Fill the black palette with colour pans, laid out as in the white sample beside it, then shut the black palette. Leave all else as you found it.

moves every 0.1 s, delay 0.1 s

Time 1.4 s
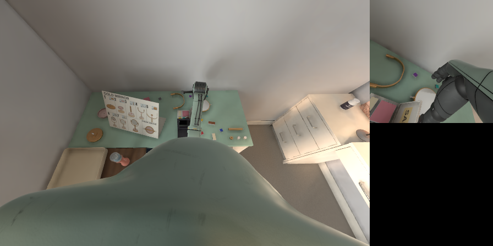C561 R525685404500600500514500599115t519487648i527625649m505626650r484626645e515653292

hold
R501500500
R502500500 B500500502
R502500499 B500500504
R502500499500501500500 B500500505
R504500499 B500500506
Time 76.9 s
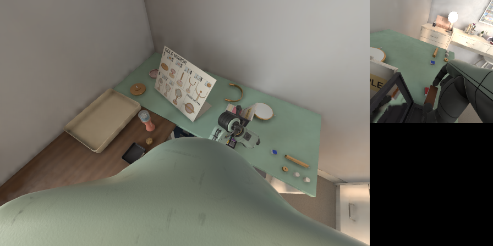C561 R588669318517595527585500447031t521522632i521591633m508554576r487551567e513664255

R479511512
R484509508500498501500
R491505504
hold
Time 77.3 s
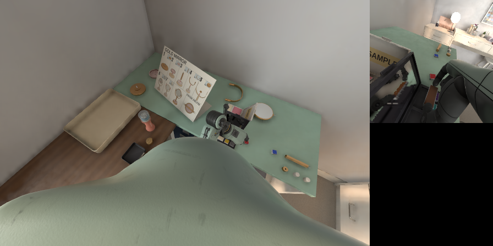C561 R578673323516595527586500450031t521522632i521591633m508554576r487551567e511664252

R500500500
hold
R501500501
R505501505
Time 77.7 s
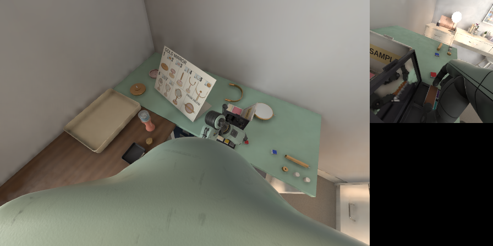C561 R577673324515595527587500450031t521522632i521591633m508554576r487551567e511664252

R509503509501500499500
R509504510
R507503507501500499500
R503504503
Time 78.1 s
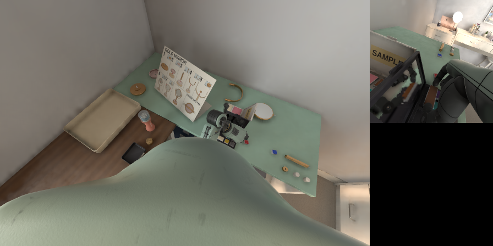C561 R580674327516595528587500450031t521522632i521591633m508554576r487551567e512664254

R501505501
R500505500
R500504500
R500504500
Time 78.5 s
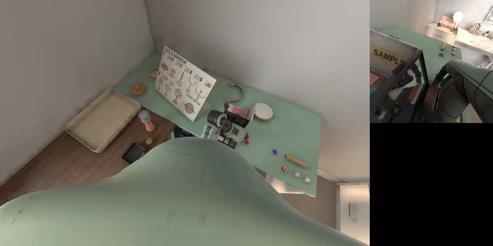C561 R581676328516594528587500450031t521522632i521591633m508554576r487551567e512664254

R500504500
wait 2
R500500500t500506499i501494499
R500499500t500502500i500498500
R500497500t500500501i500500501
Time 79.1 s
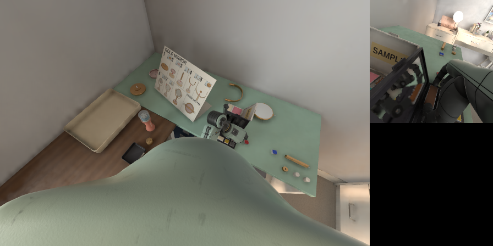C561 R581678328517594528587500450031t521522632i521591633m508554576r487551567e512664253

R500495500t500499502i500501502
R500491500t499498502
R499488501499499499500t499496505i499503505m500499503r500499503
R495484503498494498500t498497505i498504506m500500507r500499506
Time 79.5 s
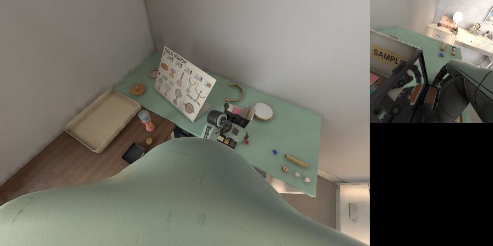C561 R581675328517594528587500450033t521521634i521591635m508554576r487551567e512664254

R490481505497489498500m500498509r500499508
R486479507497486498500i499502502m500499508r500499507
R483478509497485497500t500499501m500500506r500499506
R481479509497485497500r500499504
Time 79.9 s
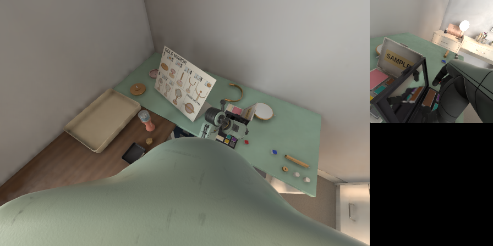C561 R577667330516595527593495463037t519518639i520596641m508552585r487550575e512664256

R480480509497484497500t500498501
R480480510497484497500t500499500m500500501
R479481510497484497500r500500501
R478482511498484497500
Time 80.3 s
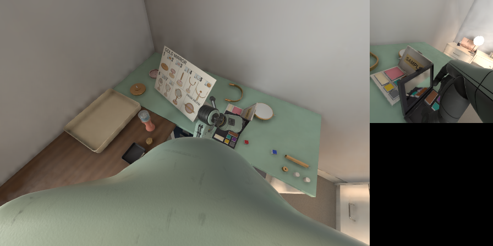C561 R568658334514596526598489487039t519516640i520596641m508553589r487549579e511664256

R478483511498484497500
R477485511498485498500
R478487510498486498500
R482491508498488498500
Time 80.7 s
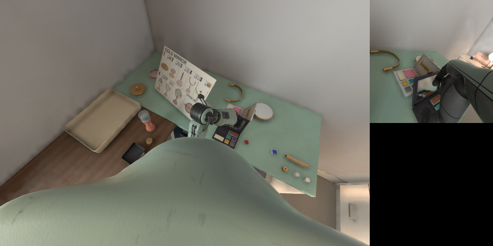C561 R558650339513596525598484511039t519516639i520596641m508552589r487549580e511664258

R487494505499492499500
R493498502500496500500
hold
R500500500
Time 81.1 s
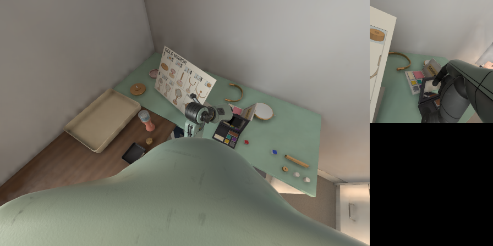C561 R552647341512596525595482524039t519516639i520596641m508552589r487549580e510664259

hold
hold
B497500494
B493500484
B488500473
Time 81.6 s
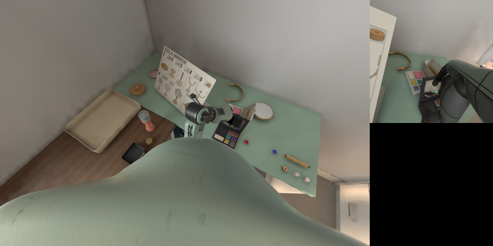C561 R552648341512596525595482524039t519516639i520596641m508552589r487549580e510664258

R501499498 B483501463
R501500499 B479501454
R501500499 B476501448
B474501443
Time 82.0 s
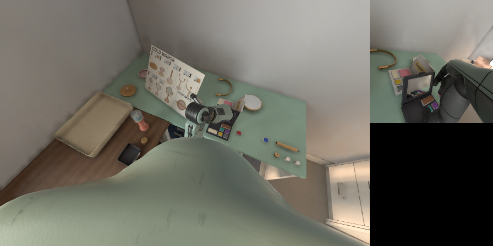C561 R552648341512596525595482524039t519516639i520596641m508552589r487549580e510664259

B472502440
B472502439
B473501442
B475501446
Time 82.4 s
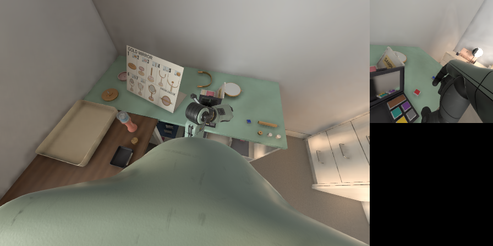C561 R552648341512596525595482524039t519516639i520596641m508552589r487549580e510664259

B477501450
B481501457
B485501467
B490501478
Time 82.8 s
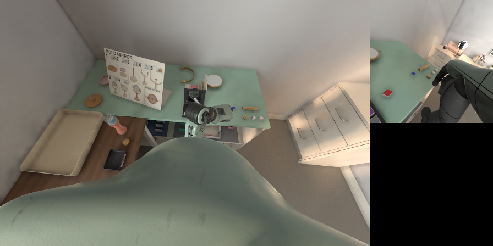C561 R552647341512596526595482524039t519516639i520596641m508552589r487549580e510664259

R499500501 B495500489
B502500493
R499500502 B513500487
R500501502 B526500475
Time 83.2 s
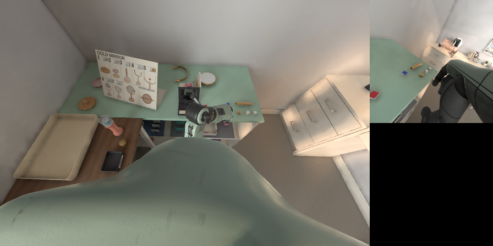C561 R552647341512596526595482524039t519516639i520596641m508552589r487549580e510664259

B537499462
R502502502 B546498452
B551498448
B553498447
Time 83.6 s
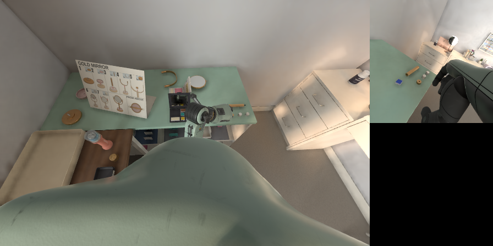C561 R552647341512596526595482524039t519516639i520596641m508552589r487549580e510664259

B552498448
B547498453
B539498461
B529499471
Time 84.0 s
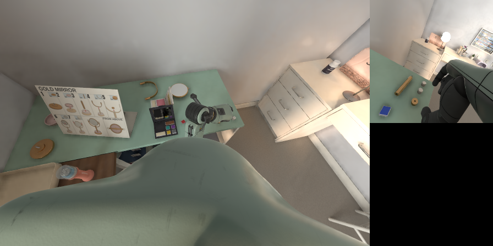C561 R552648341512596525595482524039t519516639i520596641m508552589r487549580e510664258

B516500485
R498499498
hold
hold
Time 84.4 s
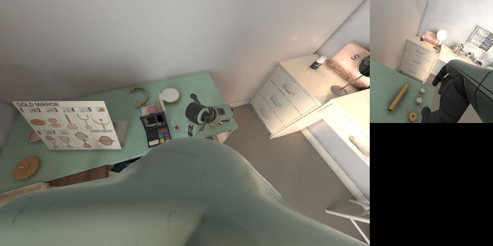C561 R552648341512596525595482524039t519516639i520596641m508552589r487549580e510664258

hold
hold
hold
R500499500
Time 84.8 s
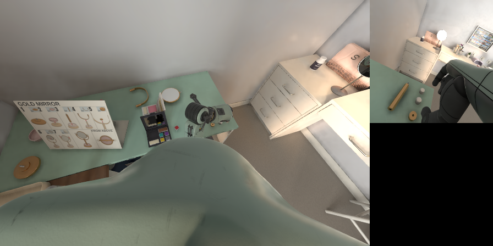C561 R552648341512596525595482524039t519516639i520596641m508552589r487549580e510664258

hold
hold
hold
R491498506500497500500t500501499i500499500
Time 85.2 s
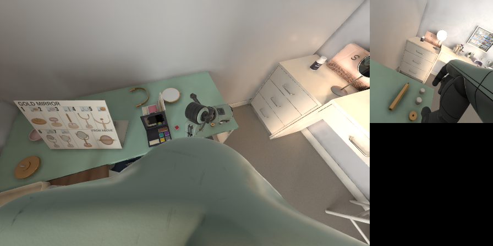C561 R552648341512596525595482524039t519516639i520596641m508552589r487549580e510664259

R482497513501493501500t501504500i501496500m500500499r500500499
R474497519501490501500t501501498i501499498m500500501r500499500
R468496522501488502500t500502500i500498500m499500500
R461495524502486502500t500505499i500496499m500500497r500500497
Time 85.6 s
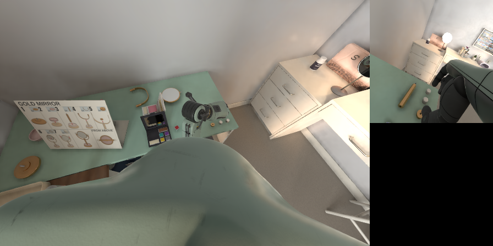C561 R545647346509596527593482532035t520519639i520593640m508552589r487549579e509663261

R458495525502485502500t500500498i500500498m499500500r500501500
R456495525502484503500t500501499i500499499
R455495524502484503500t500503499i500497499m500500498r500500498
R455496523501484503500t500498499i500502499m500500501r500500501
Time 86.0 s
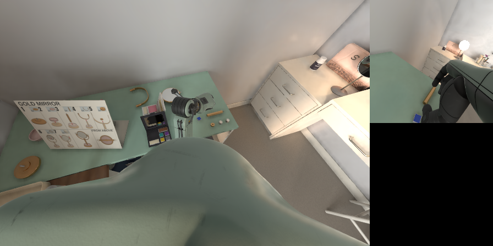C561 R526644357500595530584484552033t520520637i520592638m507552589r487549579e507662266

R454496522501484504500t500497499
R454497521501484504500
R453498520501484503500
R453498519501484503500
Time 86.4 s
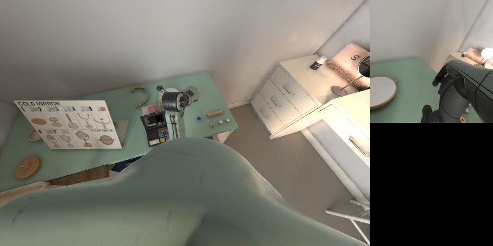C561 R502643367488595529568487572036t520518636i520594637m507552590r487549580e502660274

R452498518501484504500
R452499517501484504500
R452499517501485504500
R452500516500485504500
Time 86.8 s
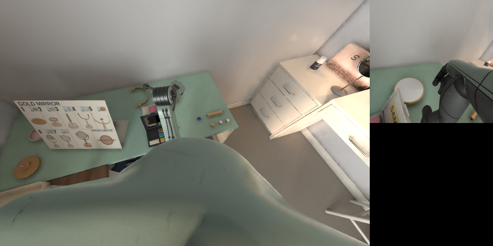C561 R483642374479594526552488585036t520518636i520594637m507552590r487549580e499659278

R451500516500484503500
R451501515500484503500
R451501514500485504500
R451502513500485504500
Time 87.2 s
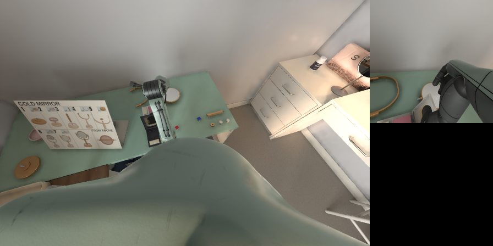C561 R461643380470593519531491595036t520518636i520594637m507552590r487549580e494656284

R451502512500484504500
R450503512500484504500
R450503512499485503500
R450504510499485503500
